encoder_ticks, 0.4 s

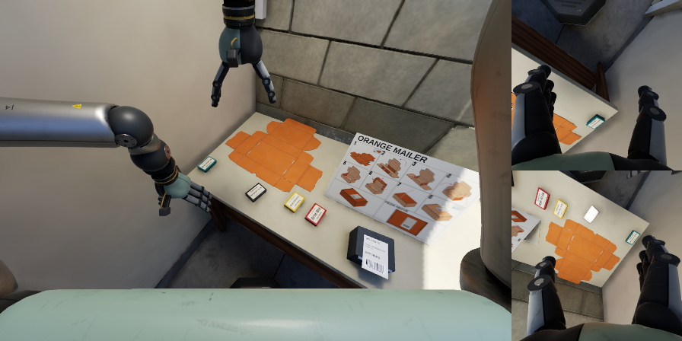R joints 141 -11 -129 64 -73 65 68, 557 33 1262, 0 -1 -100, 4 100 -1, 126, tips 0 -75 145, 23 74 147, 0 74 147, -23 74 147. L joints 116 51 -120 133 -72 5 80, 393 234 983, 0 -1 -100, -2 100 -1, 126, tips 0 76 145, 23 -74 147, 0 -74 147, -23 -74 147. Torso joints 774. Base. Head 0 52. Camera 129 3 1494, 62 0 -79, 0 -100 0
3647,1928,576,2776,1220,2787,2827,126,0,-75,145,23,74,147,0,74,147,-23,74,147,3363,2624,680,3561,1234,2107,2956,126,0,76,145,23,-74,147,0,-74,147,-23,-74,147,774,0,0,2048,2048,2636

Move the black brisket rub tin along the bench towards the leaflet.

3505,2045,705,2953,1246,2531,3137,104,0,-61,145,23,59,147,0,59,147,-23,59,147,3364,2626,680,3562,1233,2107,2955,126,0,76,145,23,-74,147,0,-74,147,-23,-74,147,773,0,0,2048,2048,2636
